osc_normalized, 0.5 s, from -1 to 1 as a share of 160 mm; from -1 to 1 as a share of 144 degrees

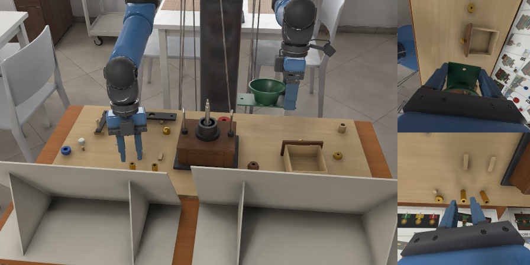R 628 -196 84, 20 5 -98, -25 97 0, 31. L 486 206 187, 15 0 -99, 99 -2 15, 72. Base. Camera 1393 53 787, -78 -7 -63, -9 100 0

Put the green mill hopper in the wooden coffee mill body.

[0.000, 0.000, 0.000, 0.000, 0.000, 0.000, 0.34, 0.229, -0.688, 0.291, 0.000, 0.024, 0.003, -0.31, 0.000, 0.000, 0.000]
